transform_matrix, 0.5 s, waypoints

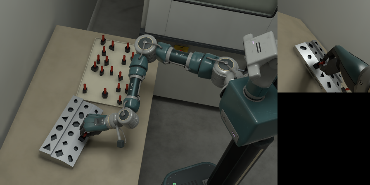R 622 -212 885, 31 -27 -91, 90 -22 38, 2, tips 16 34 124, 16 57 126, 6 44 67, -10 41 59, -21 40 54. Base. Camera 803 566 2213, -28 -55 -79, -94 34 10
matrix: 0.304 0.899 0.314 0.622 0.937 -0.224 -0.267 -0.212 -0.170 0.375 -0.911 0.885; gripper: 0.002; thumb: 0.016 0.034 0.124; index: 0.016 0.057 0.126; middle: 0.006 0.044 0.067; ring: -0.010 0.041 0.059; little: -0.021 0.040 0.054
base: 0.000 0.000 0.000

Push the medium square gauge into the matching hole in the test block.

matrix: 0.307 0.897 0.316 0.627 0.936 -0.226 -0.270 -0.217 -0.171 0.379 -0.909 0.873; gripper: 0.000; thumb: 0.016 0.040 0.122; index: 0.017 0.051 0.124; middle: 0.006 0.044 0.066; ring: -0.010 0.041 0.060
